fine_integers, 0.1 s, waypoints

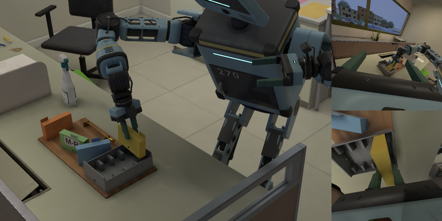R 512 -242 150, 7 24 -97, -97 26 0, 29. L 427 209 484, 53 -84 -7, -84 -54 8, 110. Base. Camera 1651 731 1164, -69 -49 -52, -56 83 -4
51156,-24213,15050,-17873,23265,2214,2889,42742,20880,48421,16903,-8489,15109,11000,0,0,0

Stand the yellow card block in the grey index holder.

51227,-23928,14947,-17879,23258,2211,2065,42745,20884,48366,16918,-8464,15096,11000,-8,11,2
